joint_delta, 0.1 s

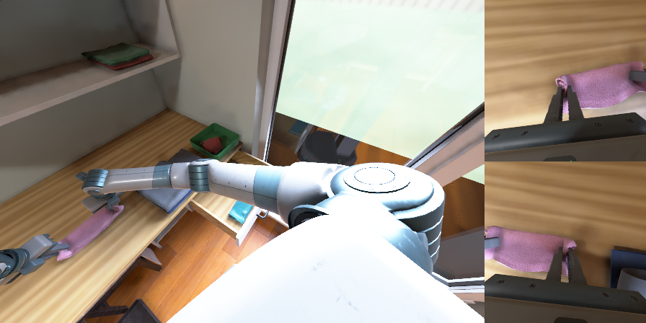R joints 56 -9 -68 58 39 -68 41, 703 215 821, 33 29 -90, 37 -91 -15, 12. L joints 76 61 -108 103 49 -46 78, 635 400 822, 44 -2 -90, 24 -96 14, 11. Torso joints 772. Base. Head -38 50. Camera 114 -45 1493, 51 -40 -77, -61 -79 0

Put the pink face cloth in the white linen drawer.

R500501500506500494503494 L504498499501513495494495 B500500500
